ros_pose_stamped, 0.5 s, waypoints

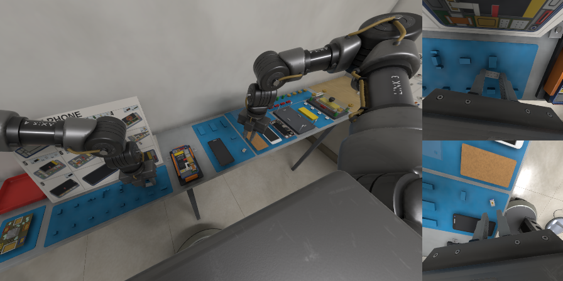R 427 -341 105, 0 0 -100, -87 -49 0, 19. L 439 109 12, 0 -2 -100, -15 -99 2, 30. Base. Camera 121 -31 565, 59 -26 -77, -40 -92 0
right_pose: {position: {x: 0.4267, y: -0.3413, z: 0.1048}, orientation: {x: 0.863, y: -0.505, z: 0.000, w: 0.001}}
right_gripper: {position: 0.0190}
left_pose: {position: {x: 0.4387, y: 0.1090, z: 0.0124}, orientation: {x: 0.997, y: -0.073, z: 0.000, w: 0.009}}
left_gripper: {position: 0.0302}
base: {forward: 0.0000, left: 0.0000, turn_left: 0.000}

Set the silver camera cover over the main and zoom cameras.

right_pose: {position: {x: 0.4268, y: -0.3414, z: 0.1047}, orientation: {x: 0.863, y: -0.505, z: 0.000, w: 0.001}}
left_pose: {position: {x: 0.4265, y: 0.0306, z: 0.0113}, orientation: {x: 0.997, y: -0.073, z: 0.000, w: 0.011}}
